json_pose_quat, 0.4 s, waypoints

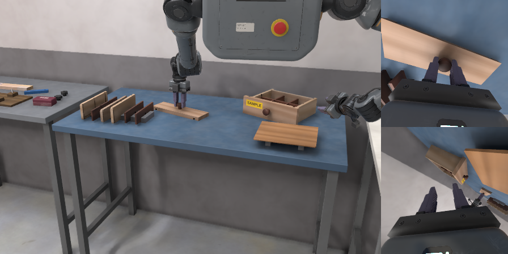R 356 -280 152, 90 33 -29, -44 59 -68, 40. L 593 372 43, 0 0 -100, -30 -95 0, 30. Base. Camera -1215 -5 654, 91 16 -37, 17 -98 -1
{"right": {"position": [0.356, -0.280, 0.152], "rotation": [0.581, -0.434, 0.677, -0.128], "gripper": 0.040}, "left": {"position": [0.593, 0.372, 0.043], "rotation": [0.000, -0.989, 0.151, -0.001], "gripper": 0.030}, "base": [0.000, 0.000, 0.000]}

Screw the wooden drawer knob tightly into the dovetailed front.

{"right": {"position": [0.356, -0.281, 0.152]}, "left": {"position": [0.591, 0.372, 0.037], "rotation": [-0.001, -0.851, 0.525, -0.002], "gripper": 0.000}}
